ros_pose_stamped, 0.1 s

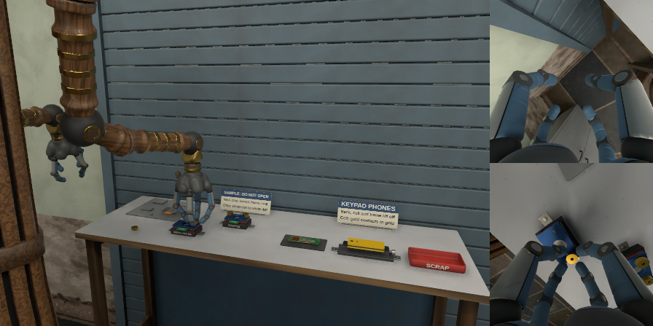R 524 -55 54, 0 -1 -100, 58 -81 1, 33, tips 0 -26 179, 26 0 179, 0 26 179, -26 1 179. L 348 534 169, 30 33 -89, 43 -88 -19, 80, tips 0 50 179, 50 0 179, 0 -49 179, -50 0 178. Base. Camera -328 -1056 571, 73 65 -23, 66 -75 0
right_pose: {position: {x: 0.5239, y: -0.0546, z: 0.0541}, orientation: {x: 0.952, y: 0.305, z: -0.004, w: 0.005}}
right_gripper: {position: 0.0328}
right_thumb: {thumb_x: 0.0000, thumb_y: -0.0263, thumb_z: 0.1785}
right_index: {index_x: 0.0262, index_y: -0.0001, index_z: 0.1788}
right_middle: {middle_x: -0.0003, middle_y: 0.0261, middle_z: 0.1791}
right_ring: {ring_x: -0.0258, ring_y: 0.0005, ring_z: 0.1787}
left_pose: {position: {x: 0.3481, y: 0.5337, z: 0.1690}, orientation: {x: -0.952, y: -0.199, z: -0.187, w: 0.137}}
left_gripper: {position: 0.0799}
left_thumb: {thumb_x: 0.0000, thumb_y: 0.0501, thumb_z: 0.1787}
left_index: {index_x: 0.0501, index_y: -0.0001, index_z: 0.1786}
left_middle: {middle_x: -0.0003, middle_y: -0.0494, middle_z: 0.1785}
left_ring: {ring_x: -0.0499, ring_y: 0.0000, ring_z: 0.1785}
base: {forward: 0.0000, left: 0.0000, turn_left: 0.000}

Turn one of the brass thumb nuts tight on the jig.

right_pose: {position: {x: 0.5248, y: -0.0546, z: 0.0534}, orientation: {x: 0.864, y: 0.504, z: -0.001, w: 0.002}}
right_gripper: {position: 0.0325}
right_thumb: {thumb_x: 0.0000, thumb_y: -0.0261, thumb_z: 0.1785}
right_index: {index_x: 0.0257, index_y: -0.0001, index_z: 0.1783}
right_middle: {middle_x: -0.0005, middle_y: 0.0258, middle_z: 0.1792}
right_ring: {ring_x: -0.0257, ring_y: 0.0004, ring_z: 0.1787}
left_pose: {position: {x: 0.3483, y: 0.5338, z: 0.1689}, orientation: {x: -0.952, y: -0.199, z: -0.187, w: 0.137}}
left_gripper: {position: 0.0805}
left_index: {index_x: 0.0505, index_y: 0.0000, index_z: 0.1787}
left_middle: {middle_x: -0.0004, middle_y: -0.0498, middle_z: 0.1786}
left_ring: {ring_x: -0.0494, ring_y: 0.0000, ring_z: 0.1787}
